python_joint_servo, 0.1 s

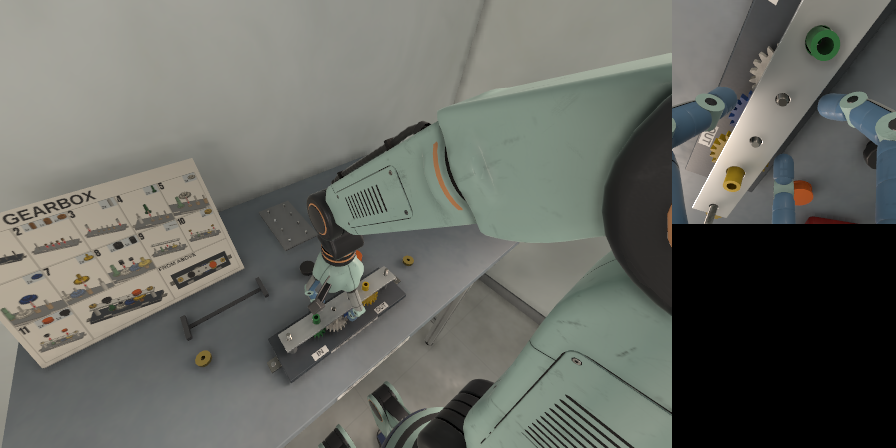R joints 3 -11 134 0 46 -2, 273 -16 70, 0 0 -100, 100 -2 0, 66, tips 0 -47 147, 32 19 147, -33 19 146. Torso joints 165. Base. Camera 46 161 569, 58 -43 -69, -60 -80 0
arm.servo_j([0.055, -0.195, 2.344, 0.008, 0.800, -0.043])
arm.gripper.move(0.066)
arm.move_thumb(0.000, -0.047, 0.147)
arm.move_index(0.032, 0.019, 0.147)
arm.move_middle(-0.033, 0.019, 0.146)
torso.move(0.165)
base.move(0.000, 0.000, 0.000)

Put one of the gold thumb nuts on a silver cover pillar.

arm.gripper.move(0.073)
arm.move_thumb(0.000, -0.044, 0.147)
arm.move_index(0.038, 0.023, 0.147)
arm.move_middle(-0.038, 0.022, 0.146)
